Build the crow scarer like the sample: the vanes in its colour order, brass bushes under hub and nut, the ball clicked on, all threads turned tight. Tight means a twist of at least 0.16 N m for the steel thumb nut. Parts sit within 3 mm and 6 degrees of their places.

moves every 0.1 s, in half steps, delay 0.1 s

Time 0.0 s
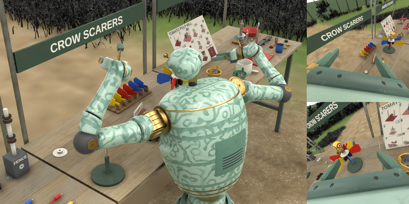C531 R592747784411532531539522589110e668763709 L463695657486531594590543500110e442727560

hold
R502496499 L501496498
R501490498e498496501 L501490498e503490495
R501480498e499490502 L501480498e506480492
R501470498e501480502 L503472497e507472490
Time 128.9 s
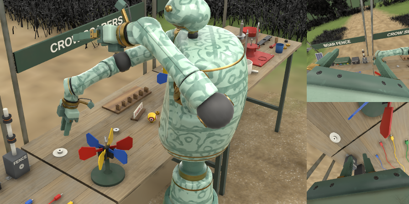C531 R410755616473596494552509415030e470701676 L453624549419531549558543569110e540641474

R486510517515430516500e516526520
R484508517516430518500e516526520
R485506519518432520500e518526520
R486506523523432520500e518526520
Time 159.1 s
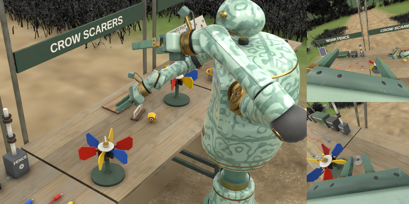C531 R465747648421560491488500599028e556716708 L495624533419531549558543569110e583641458

R512486392500478500500
R507494390500478500500
R500506392498478501500
R491518398498478501500
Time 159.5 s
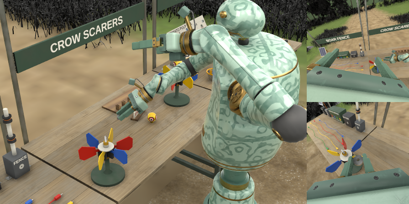C531 R467746627423560480474499597028e550721701 L495624533419531549558543569110e583641458

R484524423500482500500
R479524450500488500500
R487514477
R496504495500498500500
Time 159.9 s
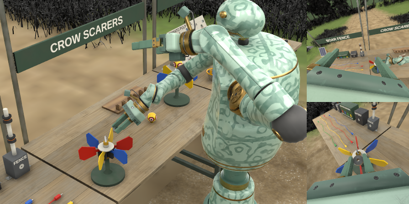C531 R463750612426560471463499593028e542724690 L495624533419531549558543569110e583641458

hold
hold
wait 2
R501500502
hold
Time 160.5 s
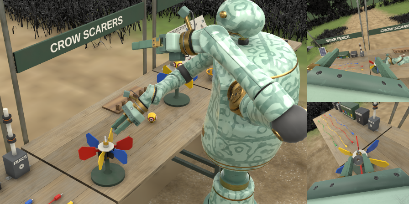C531 R463751612426560471463499593028e542724690 L495624533419531549558543569110e583641458

R501500502
hold
hold
R481498493e492502486
R462498484e478500473
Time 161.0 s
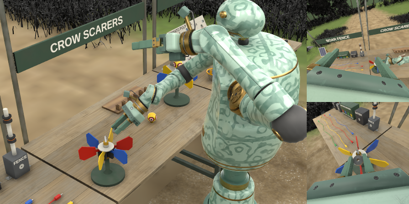C531 R461751612426560471463500593028e541724689 L496624533419531549558543569110e583641458

R455496480e471496473
R459496483
R474498489498500501500
R491504496
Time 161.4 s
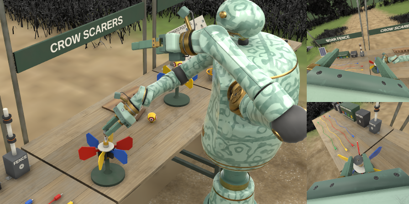C531 R453750608426560471463500593028e536723684 L495624533419531549558543569110e583641458

R498514499
R500520500
R500514500
hold
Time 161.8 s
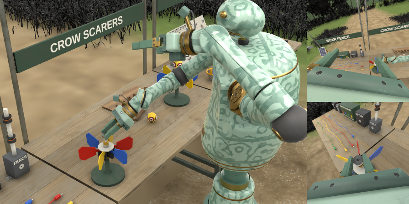C531 R452754608426560470463500593028e536724683 L495624533419531549558543569110e583641458

hold
hold
R501508502
R501518502
R502518499
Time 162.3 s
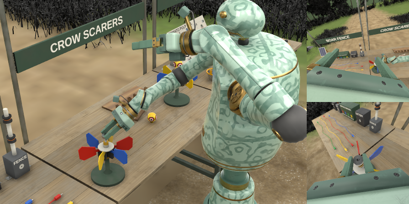C531 R452755608426560470463500593028e537724683 L495624533419531549558543569110e583641458

R502512499
R502506499
hold
hold
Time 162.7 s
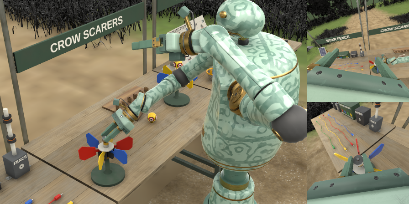C531 R452758608425560470463500593028e537725682 L495624533419531549558543569110e583641458

R502502501499500498518
hold
hold
R500498500
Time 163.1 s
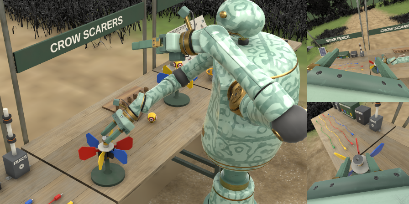C531 R453758608426560470463500593046e537725682 L495624533419531549558543569110e583641458

R500498500503500495500
R500500500505500488500
R500504500509500481500
R500506500511500474500
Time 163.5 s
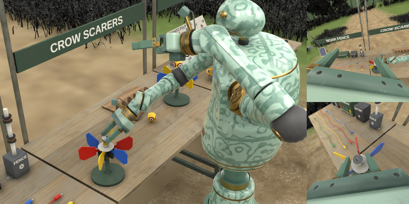C531 R453758608430565472463500593046e536724682 L495624533419531549558543569110e583641458

R502504499512500469500
R502504501513500467500
R502504499513500467500
R502504501513500467500
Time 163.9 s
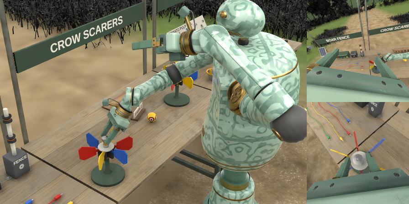C531 R453760608447582479463500593046e528719678 L495624533419531549558543569110e583641458

R502502501513500467500
R504502501512500469500
R504500501512500469500
R504500501513500467500
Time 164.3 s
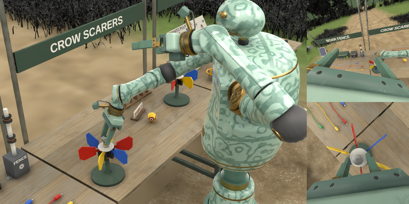C531 R453760609468594487463500593046e521713670 L495624533419531549558543569110e583641458

R502500501513500467500
R502500501512500469500
R504498501511500474500
R504498501509500481500
